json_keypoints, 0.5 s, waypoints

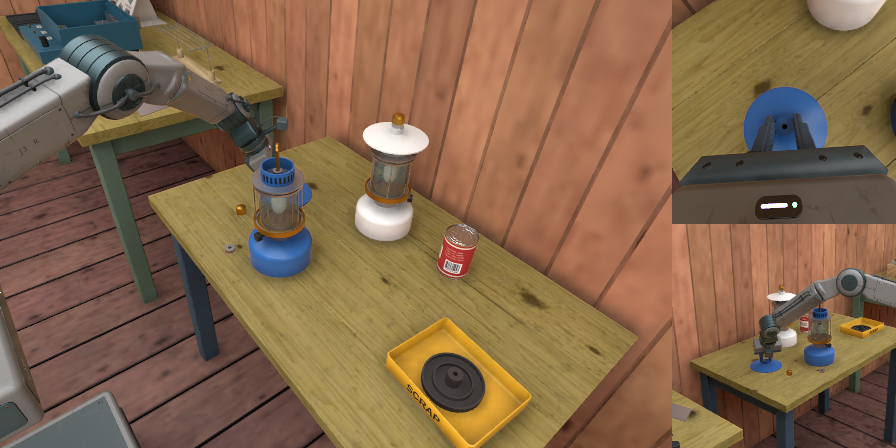R 778 185 32, 44 -31 -84, -57 -82 1, 26. Base. Camera 257 -586 661, 52 58 -63, 77 -64 5
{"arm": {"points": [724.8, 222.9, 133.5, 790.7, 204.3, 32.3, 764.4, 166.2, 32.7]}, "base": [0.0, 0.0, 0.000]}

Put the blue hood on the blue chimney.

{"arm": {"points": [724.6, 222.1, 180.2, 788.7, 201.1, 78.9, 765.9, 168.1, 79.3]}}
